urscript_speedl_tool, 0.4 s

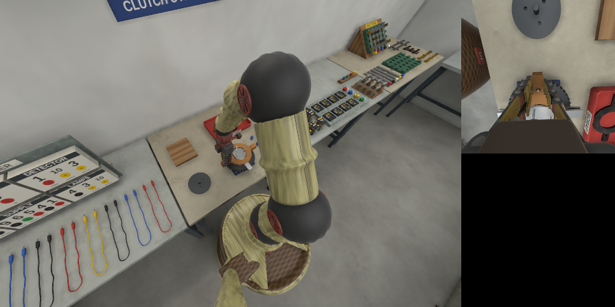R -28 776 443, 0 100 -1, -55 1 83, 25. Camera 880, 0 85 53, 100 0 0

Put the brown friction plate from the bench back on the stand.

speedl(in_tool([0.001, -0.002, 0.002, 0.01, -0.01, 0.00]), a=5)
rq_move(184)
